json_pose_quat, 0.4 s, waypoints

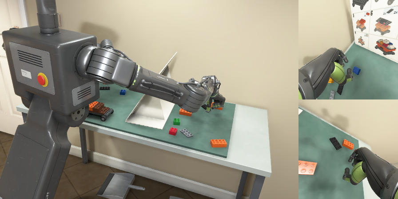R 625 -420 50, -1 -1 -100, 99 -14 0, 11, tips 17 28 106, 18 65 107, 7 43 74, -10 40 66, -21 39 60. L 571 102 129, 0 0 -100, -98 17 0, 11, tips 18 -28 106, 17 -66 108, 6 -43 74, -10 -41 66, -21 -39 60. Base. Camera -543 -729 693, 77 45 -45, 52 -85 4
{"right": {"position": [0.625, -0.420, 0.050], "rotation": [0.003, 0.756, 0.654, -0.006], "gripper": 0.011, "thumb": [0.017, 0.028, 0.106], "index": [0.018, 0.065, 0.107], "middle": [0.007, 0.043, 0.074], "ring": [-0.010, 0.040, 0.066], "little": [-0.021, 0.039, 0.060]}, "left": {"position": [0.571, 0.102, 0.129], "rotation": [0.001, -0.643, 0.766, 0.001], "gripper": 0.011, "thumb": [0.018, -0.028, 0.106], "index": [0.017, -0.066, 0.108], "middle": [0.006, -0.043, 0.074], "ring": [-0.010, -0.041, 0.066], "little": [-0.021, -0.039, 0.060]}, "base": [0.000, 0.000, 0.000]}

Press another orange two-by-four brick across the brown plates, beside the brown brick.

{"right": {"position": [0.626, -0.421, 0.049], "thumb": [0.017, 0.029, 0.106]}, "left": {"position": [0.571, 0.102, 0.128], "index": [0.018, -0.065, 0.108], "middle": [0.006, -0.043, 0.075], "ring": [-0.010, -0.041, 0.065], "little": [-0.021, -0.039, 0.059]}, "base": [0.023, -0.090, 0.127]}
